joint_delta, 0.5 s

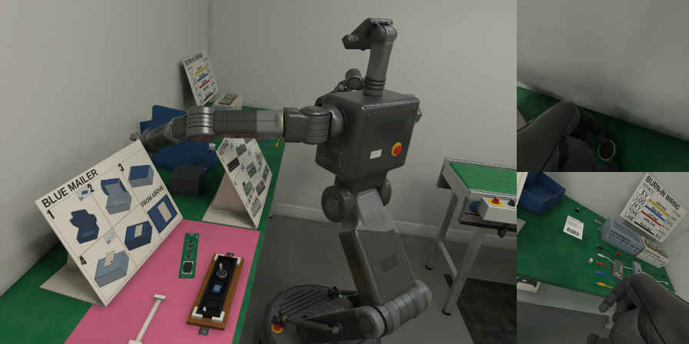R joints 50 52 -29 131 64 -94 31, 403 -200 222, 0 0 -100, 91 42 0, 18, tips 15 23 124, 15 71 125, 6 43 74, -10 40 66, -21 39 60. L joints 87 59 -122 53 -112 61 -69, 479 677 15, 11 2 -99, 15 -99 0, 17, tips 15 -24 125, 15 -69 126, 7 -43 74, -10 -40 66, -21 -39 60. Torso joints 312. Base. Camera -762 978 726, 73 -53 -44, -55 -83 8

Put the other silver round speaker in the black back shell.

R500500500500500500500501t500500500i500499500m500500500r500500500l501500499 L549526504539484542487483t501488498i501511497m500500494r500500495l501499496 B500500500
